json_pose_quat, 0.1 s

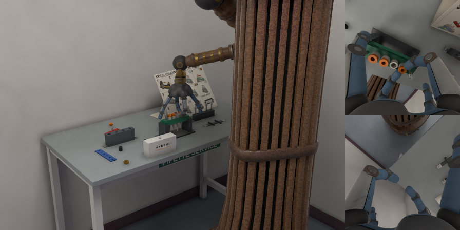R 471 -206 169, 0 -1 -100, 91 42 0, 32, tips 0 -25 163, 146 0 157, 0 26 163, -146 0 157. L 439 269 112, 0 0 -100, 100 8 0, 16, tips 0 18 162, 116 0 177, -1 -18 162, -115 0 177. Base. Camera -1631 800 909, 91 -21 -35, -23 -97 -1
{"right": {"position": [0.471, -0.206, 0.169], "rotation": [0.002, 0.539, 0.842, -0.002], "gripper": 0.032, "thumb": [0.000, -0.025, 0.163], "index": [0.146, 0.000, 0.157], "middle": [0.000, 0.026, 0.163], "ring": [-0.146, 0.000, 0.157]}, "left": {"position": [0.439, 0.269, 0.112], "rotation": [0.000, -0.679, -0.735, 0.002], "gripper": 0.016, "thumb": [0.000, 0.018, 0.162], "index": [0.116, 0.000, 0.177], "middle": [-0.001, -0.018, 0.162], "ring": [-0.115, 0.000, 0.177]}, "base": [0.000, 0.000, 0.000]}

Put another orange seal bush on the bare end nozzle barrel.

{"right": {"index": [0.145, 0.000, 0.158], "ring": [-0.147, 0.000, 0.157]}, "left": {"rotation": [-0.003, -0.675, -0.737, 0.000], "thumb": [0.000, 0.019, 0.162], "middle": [-0.001, -0.019, 0.162]}}
